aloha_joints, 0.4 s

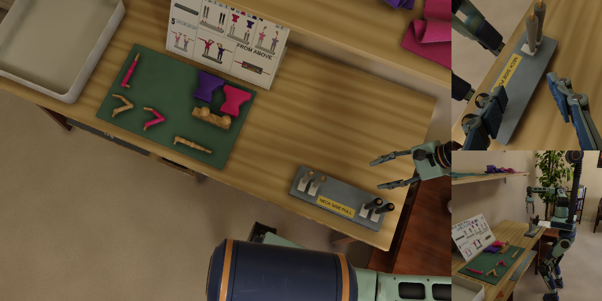R joints 77 83 91 100 135 -94 -107, 394 -84 219, -31 52 -79, 77 63 12, 59. Torso joints 380. Base. Camera -48 231 1481, 25 11 -96, 40 -92 0
[1.337, 1.441, 1.580, 1.747, 2.350, -1.634, -1.871, 0.43, 0.380, 0.000, 0.000, 0.000]

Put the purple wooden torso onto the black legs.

[1.337, 1.441, 1.580, 1.748, 2.350, -1.634, -1.871, 0.43, 0.380, 0.000, 0.024, 0.000]
